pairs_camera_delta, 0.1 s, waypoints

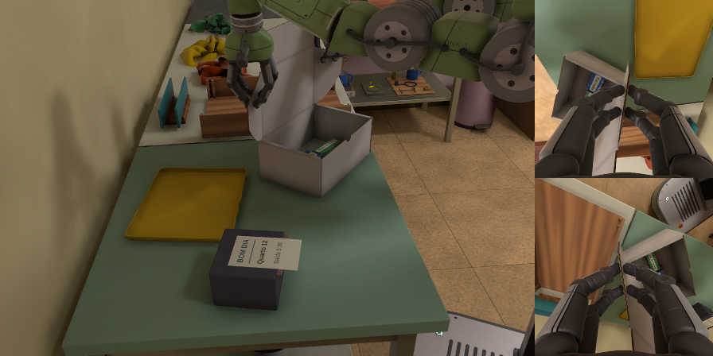R 150 -304 1191, -7 87 49, 44 47 -77, 0, tips 19 -9 148, 18 6 146, -18 10 147, -18 -6 147. L -27 -169 997, 7 76 65, -99 -5 16, 1, tips 19 10 148, 18 -6 147, -18 -11 147, -18 7 147. Base. Camera 615, -5 -84 -54

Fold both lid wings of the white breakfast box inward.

R: position x=+4 y=+11 z=-18 rotation rx=+1.2 ry=+20.3 rz=+13.0 thumb thumb_x=+0 thumb_y=+16 thumb_z=-8 index index_x=+0 index_y=-14 index_z=-7 middle middle_x=+0 middle_y=-16 middle_z=-8 ring ring_x=+0 ring_y=+14 ring_z=-8 | L: position x=+20 y=-2 z=+1 rotation rx=-1.2 ry=-19.7 rz=-12.7 grip=-1 thumb thumb_x=+0 thumb_y=-12 thumb_z=-6 index index_x=+0 index_y=+9 index_z=-5 middle middle_x=+0 middle_y=+10 middle_z=-5 ring ring_x=+0 ring_y=-10 ring_z=-6 | base forward=+0 left=+0 turn_left=+0.0
